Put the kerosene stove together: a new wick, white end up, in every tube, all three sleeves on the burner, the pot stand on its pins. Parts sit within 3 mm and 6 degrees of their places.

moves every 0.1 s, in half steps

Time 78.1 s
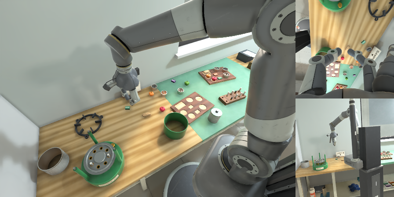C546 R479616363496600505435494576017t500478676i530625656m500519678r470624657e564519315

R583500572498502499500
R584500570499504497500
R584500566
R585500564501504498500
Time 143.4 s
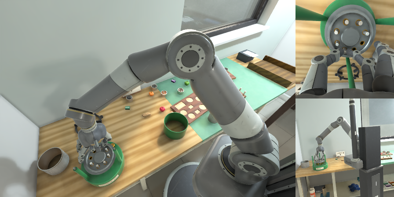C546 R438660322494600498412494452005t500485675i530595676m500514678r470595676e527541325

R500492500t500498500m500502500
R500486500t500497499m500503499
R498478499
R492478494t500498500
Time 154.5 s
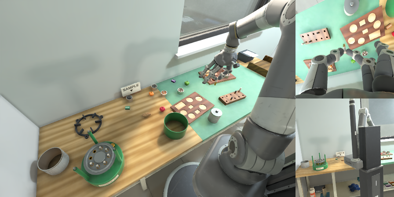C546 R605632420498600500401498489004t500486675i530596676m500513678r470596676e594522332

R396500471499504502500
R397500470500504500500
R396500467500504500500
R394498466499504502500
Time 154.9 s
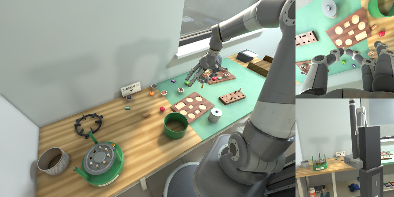C546 R582632413499600500400499493004t500486675i530596676m500513678r470596676e588519326

R397498465499504502500
R400500464
R399500461499504502500
R399500460
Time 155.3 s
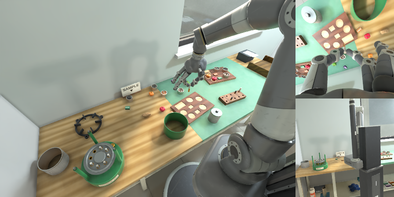C546 R559632405498600500400498496004t500486675i530596676m500513678r470596676e583518320

R399500455500504500500
R399500455500504500500
R402500454499504502500
R402500454499504502500
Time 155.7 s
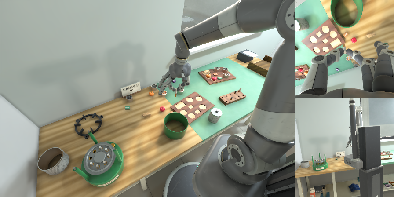C546 R538632395498600500400498499004t500486675i530596676m500513678r470596676e579517317

R403500452499504502500
R402500450499504502500
R403500448499504502500
R406500447499504502500
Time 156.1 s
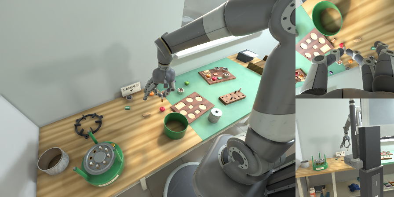C546 R516632384498600500400498502004t500486675i530596676m500513678r470596676e575517317

R407500445499504502500
R407500444500504500500
R408500442500504500500
R408498442
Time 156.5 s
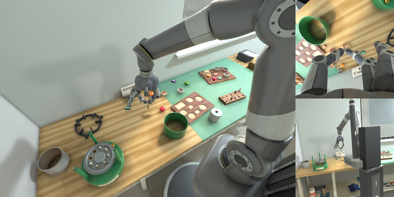C546 R496632371499600500400499506004t500486675i530596676m500513678r470596676e569519319

R409500440499504502500e471510515
R410500438e468512515
R413500437499504502500e463514513
R412500435499504502500
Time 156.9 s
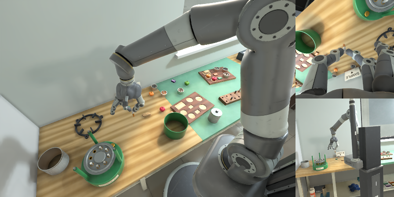C546 R476632357498600500400498509004t500486675i530596676m500513678r470596676e561522322

R413500433
R414502434502502501500
R417504433501504503500t500510496i500499500m500482492r500499500
R416506430
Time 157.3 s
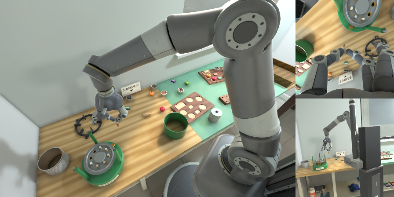C546 R457633342498600500401498511004t500486675i530595676m500513678r470595676e549526323

R419510429499502502500
R420514427
R422522428
R425528430
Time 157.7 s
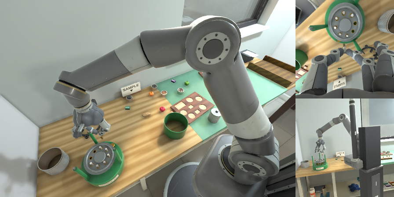C546 R439637326498600500401498512004t500486675i530595676m500513678r470595676e535533322

R436540440
R452548452
R473542473
R489528490
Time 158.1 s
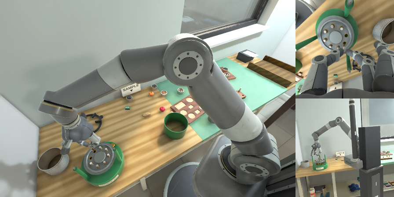C546 R430646318498600500401498512004t500486675i530595676m500513678r470595676e524541320

R498514499
hold
R500500500500500500500
hold
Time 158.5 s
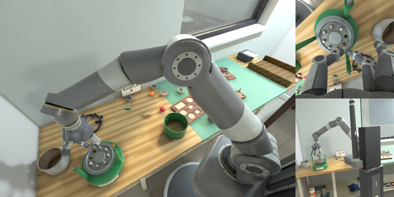C546 R430647317498600500401498512004t500486675i530595676m500513678r470595676e523542320

hold
hold
R502504501502500505500t500517492i500503499m500472485r500503499
R504508500502500510500t500525487m500461476
R505508498501500507500t500526487i500501500m500460475r500501500
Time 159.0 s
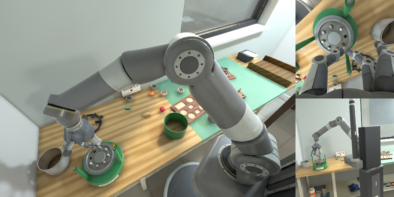C546 R430648317494600501401494512003t500486675i530597675m500512677r470597675e525540320

R503508499i500499500r500499500
R500514500i500498501r500498501
R500518500
R500522500
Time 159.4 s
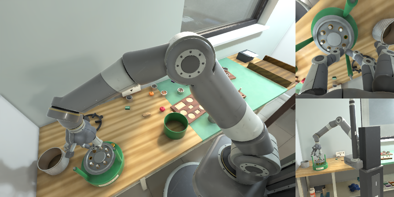C546 R430651317493600501401493512002t500487675i530596676m500512677r470596676e525541320

R502526501
R502532501
R500534500
R500528500
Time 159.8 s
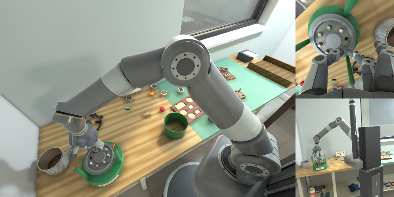C546 R430657317493600501401493512002t500487675i530595676m500512677r470595676e523543321

R501518498
R501508498
hold
R500502500
hold
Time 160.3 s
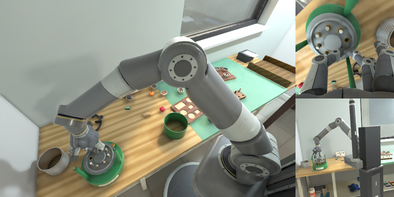C546 R430660317493600501401493512002t500487675i530595676m500512677r470595676e522543321

Rt500519491i500499500m500468483r500499500
Rt500507497i500499500m500488495r500499500
R502498501t500499500i500501500m500501500r500501500e502500505
Rt500498500i500501500m500502500r500501500e502500505
R500496500t500496500m500502500
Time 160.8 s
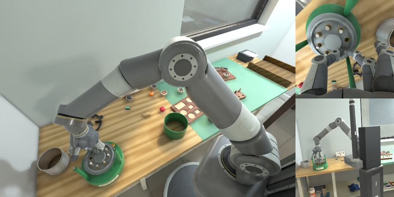C546 R430659317493600501401493512006t500486675i530596676m500516678r470596676e522543322

R501486498t500495500m500502499
R498476499
R490476502
R480482504t500498500i500514492m500501500r500514492
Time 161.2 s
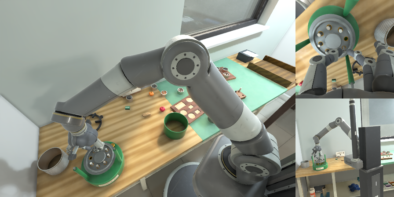C546 R430655317493600501401493512012t500481675i530596676m500517677r470596676e523543321

R476492504t500498501i500520488m500501501r500520488
R479500503i500520487m500501501r500520487
R487514500i500515489r500515489
R496520500t500499500i500510492m500501500r500510492
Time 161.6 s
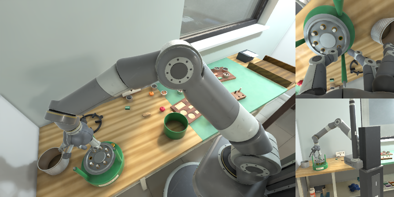C546 R425656318493600501401493512016t500479676i530617663m500519678r470617663e520545321

R499516502
hold
hold
hold
R499490502
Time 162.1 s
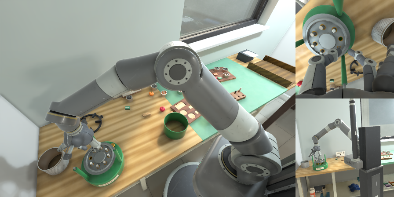C546 R426656318494600501401494512017t500479675i530623658m500519678r470623658e519546321

R499468502
R504434506
R513408511i500501499r500501499
R523400520i500502499r500502499
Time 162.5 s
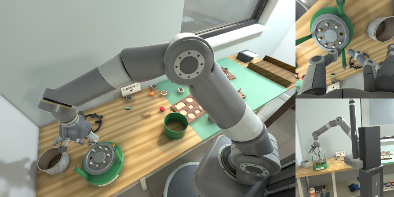C546 R427641320493600501401493512017t500479676i530623658m500519678r470623658e524541320

R535406533
R551422550
R566442561501500498500
R573464569
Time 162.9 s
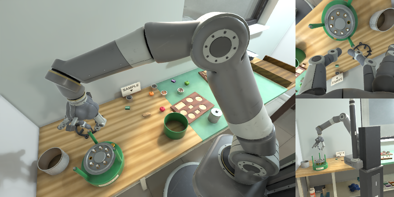C546 R439625331493600502401492512017t500479676i530625657m500519678r470625657e537531320

R578480572
R583492572
R586498571
R586500571
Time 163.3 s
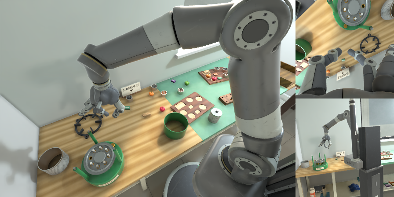C546 R457624347493600502401493512017t500479676i530625657m500519678r470625657e551524320

R586500571
R586500569499500497500
R589500568
R590500566
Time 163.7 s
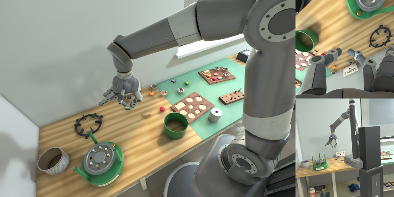C546 R477624362493600501401493511017t500479676i530625657m500519678r470625657e562520319

R589500564499502497500
R590500562
R590500562
R593500561
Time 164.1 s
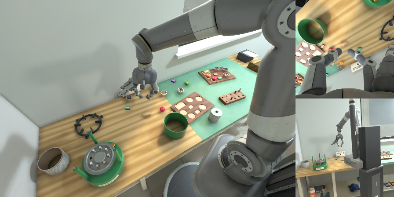C546 R497624376494600501401494512017t500479676i530625657m500519678r470625657e570518316

R594500559502500496500
R594500559
R594500557
R595500556499500497500
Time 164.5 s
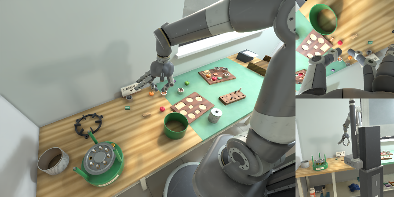C546 R518624388495600501401495512017t500479676i530625657m500519678r470625657e575517314

R596500554
R597500552
R597500552501502498500
R598500550499502497500
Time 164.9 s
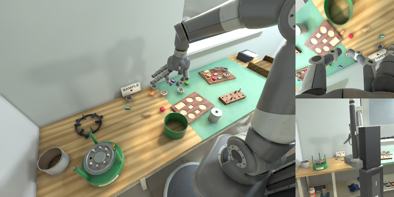C546 R539624400496600501401496512017t500479676i530625657m500519678r470625657e579517316

R599500548
R600500547
R601500545
R601500545502500496500e522506524
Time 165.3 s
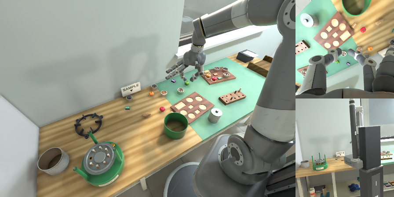C546 R561624410496600500401496512017t500479676i530625657m500519678r470625657e582518320

R601500545
R604500542
R603500539
R602500537499502497500
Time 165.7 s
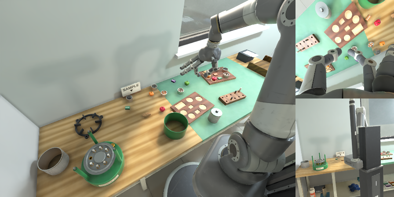C546 R584624419497600500401497513017t500479676i530625657m500519678r470625657e587519326

R603500535
R605500536
R606500534501500498500
R607500532
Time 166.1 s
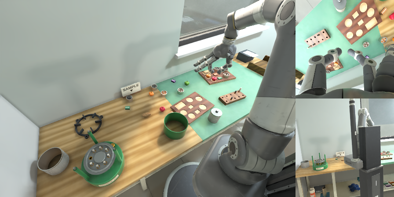C546 R607624427498600500401498513017t500479676i530625657m500519678r470625657e592523334

R605500531
R606500530501500498500
R607502528
R608500526
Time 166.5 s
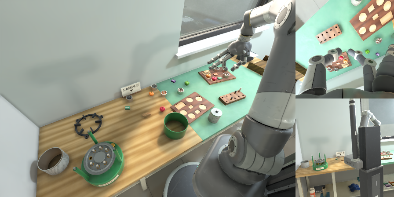C546 R631624433498600500401498513017t500479676i530625657m500519678r470625657e600528343

R606500525499500497500
R605506522
R605516522
R602534519
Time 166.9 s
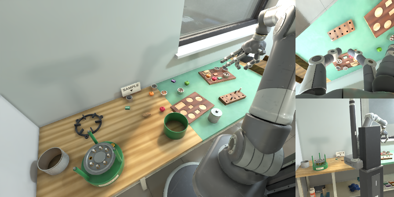C546 R655626439499600499401499513017t500479676i530625657m500519678r470625657e610536352

R590554515
R572576513
R555590511504500497500
R539600508
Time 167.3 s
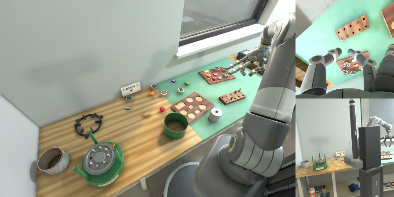C546 R670643441499600499401500513017t500479676i530625657m500519678r470625657e620547360

R527604504
R513602504
R505592503
R500564500
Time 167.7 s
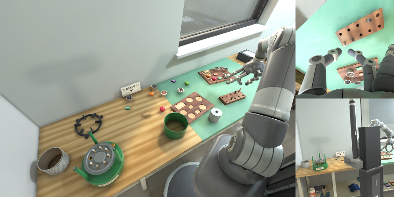C546 R673664442500600499401500513017t500479676i530625657m500519678r470625657e625556365

R498536499
R498516499
hold
hold
hold
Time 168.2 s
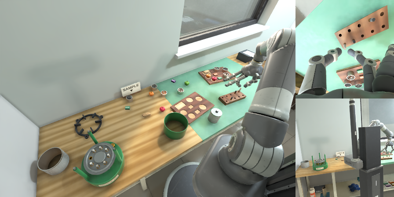C546 R673668442500600500401500513017t500479676i530625657m500519678r470625657e625557366

R498500499
hold
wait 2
R500514500
R499528497
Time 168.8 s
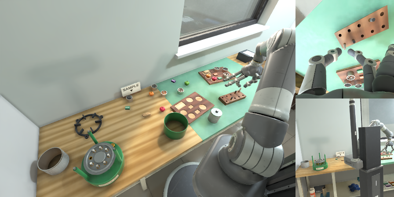C546 R673669442500600500401500513017t500479676i530625657m500519678r470625657e625557366

R499530497
R501520498
R500510500
R500504500
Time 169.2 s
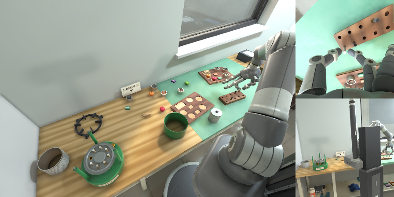C546 R673674441500600500401500513017t500479676i530625657m500519678r470625657e626559367

hold
hold
R499498502t500504500m500496500
R501498503499500502500m500495500
Rt500504500m500495500
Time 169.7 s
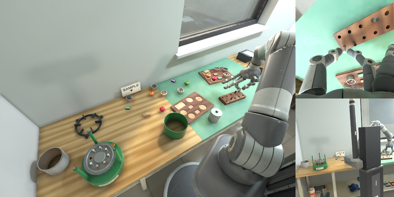C546 R673674442500600500401500513012t500481676i530625657m500517678r470625657e626560367

Rt500504500m500495500
R498500499501500503500t500504500m500495500
R498496499t500499500m500499500
R501486498t500503499i500499501m500493497r500499501
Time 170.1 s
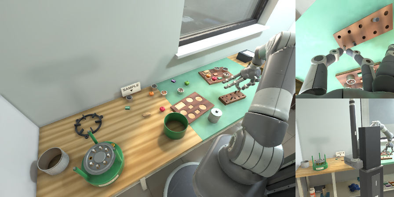C546 R673673442498600500401498513007t500483676i530625657m500514679r470625657e627560367

R500474500t500508497i500495504m500487494r500495504
R500464500t500511495i500492507m500483492r500492507
R498458499t500511495i500493506r500493506
R486440497t500511496i500492506m500483493r500492506
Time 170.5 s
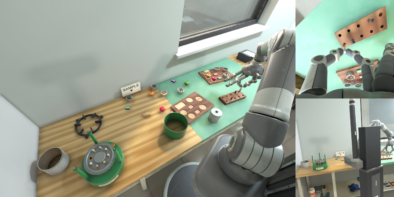C546 R673666442498600500401498513004t500485675i530618663m500512678r470618663e626557365

R470422497i500491506r500491506
R448418492i500493505r500493505
R428426487i500492505r500492505
R415438483i500492505r500492505
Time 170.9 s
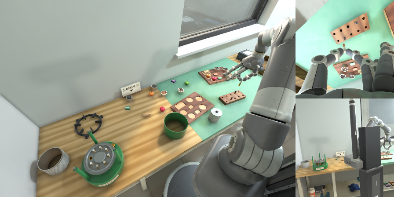C546 R662649440498600501401498513004t500485675i530609670m500512678r470609670e618545359

R405446480
R401456480i500495503r500495503
R399462479
R398468477
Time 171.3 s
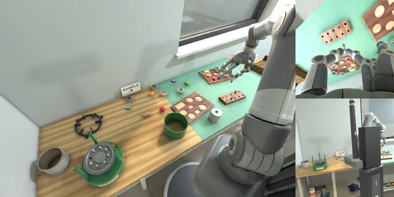C546 R641639435499600501401499513004t500485675i530601674m500512678r470601674e606534350

R396472476497502501500
R395478473
R396480471
R397482470
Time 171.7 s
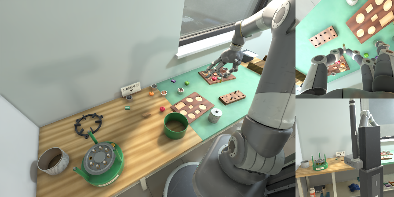C546 R618634430499600500401499514004t500485675i530601674m500512678r470601674e597527341

R397484470
R396488467
R397488465
R398488463
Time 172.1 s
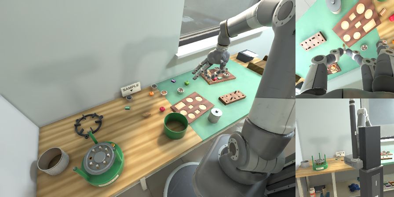C546 R595631422499600500401499514004t500485675i530601674m500512678r470601674e589522332

R398490463
R399494461
R398494459499502502500
R399494457
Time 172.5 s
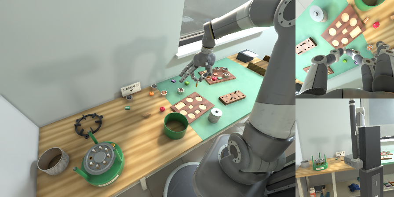C546 R572629414498600500401498514004t500485675i530601674m500512678r470601674e584519324

R401496456
R400498453
R401498452
R401498452
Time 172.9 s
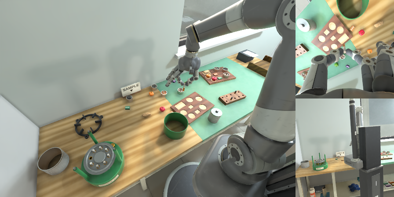C546 R550629403498600500401498515004t500485675i530601674m500512678r470601674e580517319

R404498451
R405498449
R404500446
R405502444
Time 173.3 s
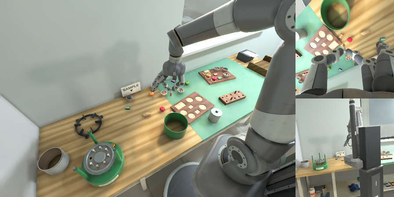C546 R529628392498600500401498515004t500485675i530601674m500512678r470601674e577517316

R406502443
R407500444499502502500
R408502442
R409502440
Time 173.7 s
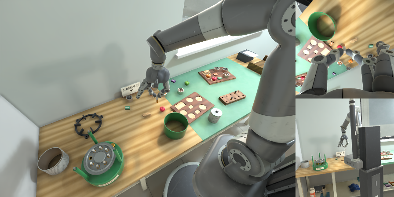C546 R508629379498600500401498516004t500485675i530601674m500512678r470601674e572518316

R410502438
R411504436
R412504435e473508514
R414504434
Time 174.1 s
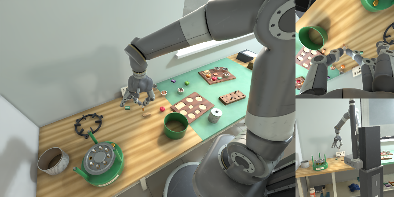C546 R489630365498600500401498516004t500485675i530601674m500512678r470601674e566519318

R414504434
R415506432
R416508430
R417508428
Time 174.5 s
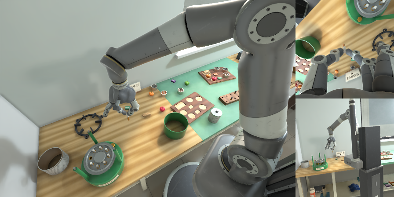C546 R470631350498600500401498516004t500485675i530601674m500512678r470601674e557522321

R417510428
R420512427501502503500
R422514426
R423514425
